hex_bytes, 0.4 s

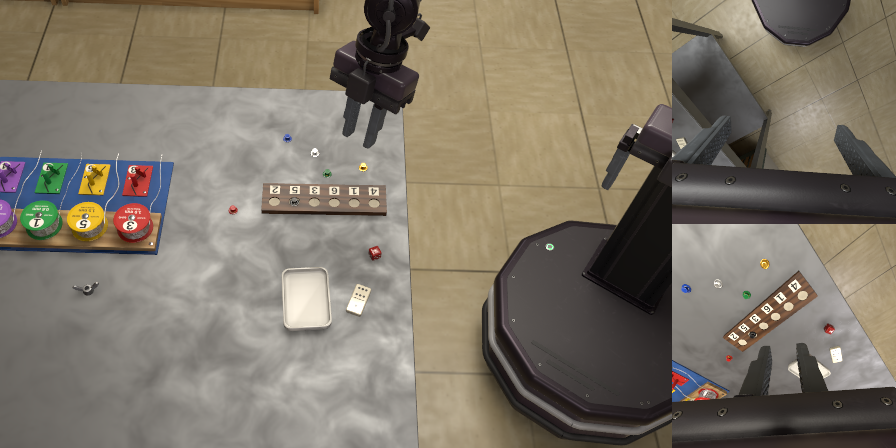R 58 803 700, -15 96 -22, 81 0 -58, 26. L 409 703 513, 0 100 0, 81 0 -58, 110. Camera 958, 2 83 56, 100 -3 0

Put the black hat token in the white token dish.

6535A9B9D7F16027FDC3D808804808800800800000
